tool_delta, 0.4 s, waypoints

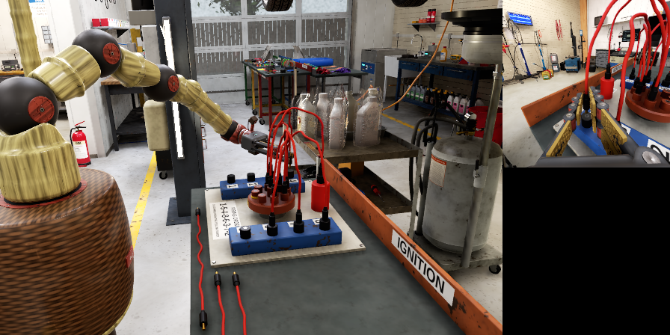R 110 418 1272, 75 19 -63, -64 -1 -77, 13. Base. Camera 548, -1 34 94, 100 4 0

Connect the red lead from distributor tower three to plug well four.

R496500501500501498487 B500500500
